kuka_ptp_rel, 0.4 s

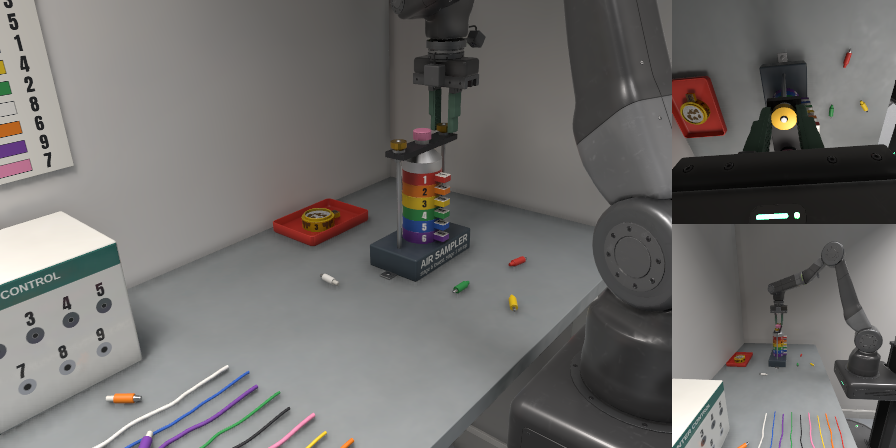R joints 22 34 72 0 74 68, 526 -264 1048, 0 0 -100, -100 0 0, 27. Torso joints 459. Base. Camera -73 635 1323, 65 -65 -40, -72 -69 -5

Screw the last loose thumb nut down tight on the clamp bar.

PTP_REL {A1 -0.07, A2 0.04, A3 0.00, A4 -0.07, A5 0.06, A6 0.06}
GRIP(66.6)
